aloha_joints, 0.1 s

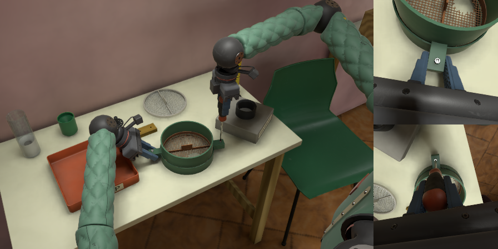R joints 102 44 -86 123 103 -95 -153, 607 -106 197, 0 0 -100, -80 60 0, 28. L joints 71 35 -70 88 118 -91 -81, 774 68 28, -49 -51 -71, -73 69 0, 26. Torso joints 517. Camera 190 665 940, 43 -59 -68, -81 -59 -1
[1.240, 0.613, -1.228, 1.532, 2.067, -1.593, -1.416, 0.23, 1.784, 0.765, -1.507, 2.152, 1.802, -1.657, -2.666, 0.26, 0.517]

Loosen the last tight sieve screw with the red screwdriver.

[1.241, 0.614, -1.227, 1.534, 2.065, -1.589, -1.411, 0.00, 1.783, 0.765, -1.508, 2.152, 1.804, -1.660, -2.672, 0.00, 0.517]
